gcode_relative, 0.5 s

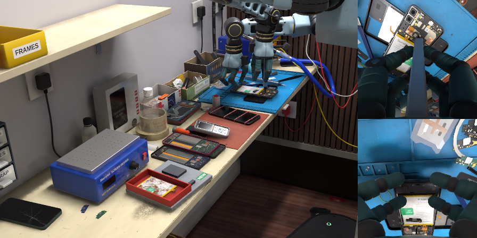R 503 -2 21, 0 0 -100, 24 -97 0, 29, tips 19 -22 109, 19 23 109, -19 23 109, -19 -23 109. L 395 -15 79, 7 5 -100, -75 66 -2, 7, tips 19 13 131, 19 -10 131, -19 -5 130, -19 5 130. Base. Camera -528 1255 645, 66 -62 -42, -70 -71 -5

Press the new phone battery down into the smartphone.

T1 G91 G1 X-8.0 Y-2.1 Z4.2 A0.4 B-1.4 C0.0 S29.1
T2 G91 G1 X-64.2 Y-18.1 Z14.6 A0.0 B0.0 C0.0 S0.0
